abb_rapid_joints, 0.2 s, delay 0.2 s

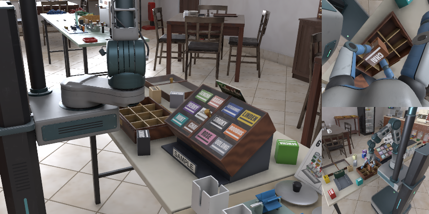R joints 48 -120 14 121 0 45 71, 273 185 163, 0 0 -100, 100 2 0, 39, tips 0 -28 157, 126 0 136, 0 30 158, -126 0 136. Torso joints 585. Base. Camera -165 -1065 594, 40 84 -37, 90 -43 1
MoveAbsJ [48.4,-120.2,14.1,121.2,0.2,44.7,70.8], vmax, fine, tool0;
g_MoveTo 39.1;
Set_thumb [0.0,-28.4,157.1];
Set_index [125.9,0.0,136.0];
Set_middle [0.0,29.6,157.6];
Set_ring [-126.1,0.0,135.7];
Set_torso [585.4];
Set_base [0.0,0.0,0.0];

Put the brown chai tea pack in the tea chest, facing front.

MoveAbsJ [48.2,-120.1,15.5,121.5,0.0,43.1,71.4], vmax, fine, tool0;
g_MoveTo 24.4;
Set_thumb [0.0,-22.8,154.9];
Set_index [126.0,0.0,135.9];
Set_middle [0.0,20.4,154.1];
Set_ring [-126.1,0.0,135.6];
